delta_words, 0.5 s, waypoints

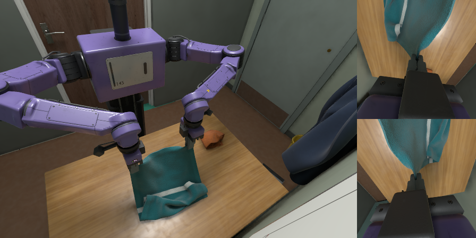R -113 588 317, 4 100 -6, 49 -7 -87, 4. L 94 586 431, 4 100 -7, -49 8 87, 6. Base. Camera 1597, 6 71 70, 100 -8 0

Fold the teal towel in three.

R right 39 up 116 near 50 tipnear 7 ccw 1 tipright 4 close 4 L right 35 up 115 near 47 tipnear 7 ccw 1 tipright 4 open 1 B500500500
